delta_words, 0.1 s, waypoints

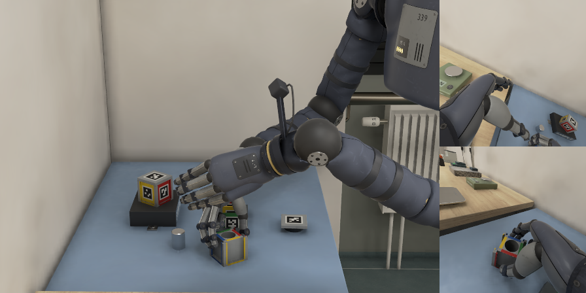R 9 679 1296, 8 87 -49, -84 -21 -51, 63, tips 15 8 124, 23 86 125, 6 86 125, -10 40 65, -21 39 60. L -21 444 1090, -35 52 78, 89 -8 46, 96, tips 15 12 123, 21 -106 124, 4 -106 125, -13 -107 122, -28 -104 102. Camera 718, 0 34 94, 100 1 0

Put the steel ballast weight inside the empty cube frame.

R up 15 cw 1 open 1t500500500i500500500m500500500r500500501l501500500 L left 1
